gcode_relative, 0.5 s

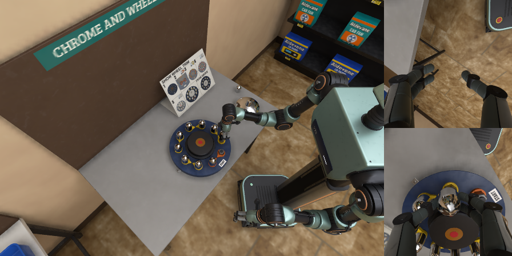R 469 -251 129, 0 0 -100, -19 98 -1, 36, tips 0 -26 145, 12 26 146, -12 27 146. L 413 252 160, 34 0 -94, -91 25 -33, 52, tips 0 35 146, 12 -34 146, -12 -34 146. Base. Camera 666 383 1292, 0 -50 -87, -100 0 0

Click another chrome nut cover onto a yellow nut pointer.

T1 G91 G1 X1.0 Y5.7 Z-5.2 A0.0 B0.0 C0.0 S20.9
T2 G91 G1 X-0.1 Y-0.3 Z0.1 A0.0 B0.0 C0.0 S52.7
